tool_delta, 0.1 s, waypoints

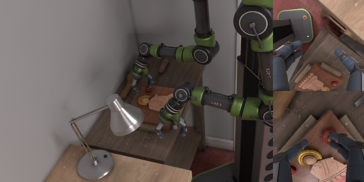R -154 1202 1504, 2 100 1, 88 -3 47, 49, tips 0 -33 145, 12 33 147, -12 33 146. L -20 1115 1048, 1 100 1, -99 1 -13, 75, tips 0 47 145, 12 -45 147, -12 -45 146. Base. Camera 1275, -10 63 77, 99 16 0

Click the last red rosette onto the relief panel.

R500499507501500500498t500499500i500499500m500498500 L500500500500499500499t500500500i500500500m500499499 B501500500
